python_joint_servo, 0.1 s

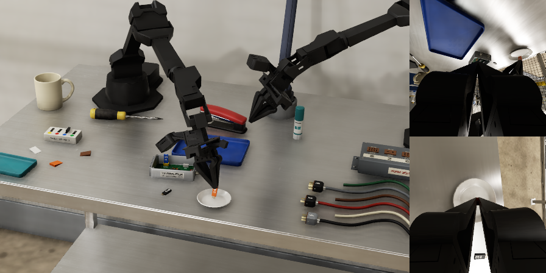R joints 39 42 65 7 45 128, 533 -59 897, 31 36 -88, 95 -9 30, 3. L joints 61 17 93 0 30 -1, 332 -16 983, 31 -56 -77, 88 48 0, 0. Camera 1862 298 1742, -85 -24 -46, -28 96 2
right.servo_j([0.688, 0.726, 1.137, 0.118, 0.792, 2.228])
right.gripper.move(0.003)
left.servo_j([1.060, 0.305, 1.628, 0.005, 0.517, -0.012])
left.gripper.move(0.000)

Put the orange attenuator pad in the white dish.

right.servo_j([0.688, 0.733, 1.143, 0.121, 0.780, 2.224])
right.gripper.move(0.000)
